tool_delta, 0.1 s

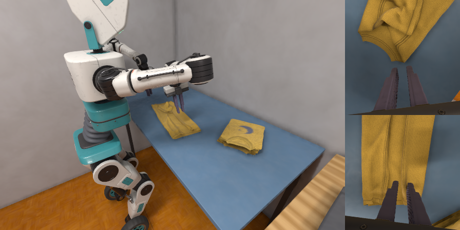R 32 438 819, 16 98 6, 93 -17 33, 18. L -189 439 1104, 8 98 16, -42 17 -89, 18. Base. Camera 555, -2 50 87, 100 4 0

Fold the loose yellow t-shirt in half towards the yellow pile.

R501499499500500500500 L498500499500500500500 B493500543
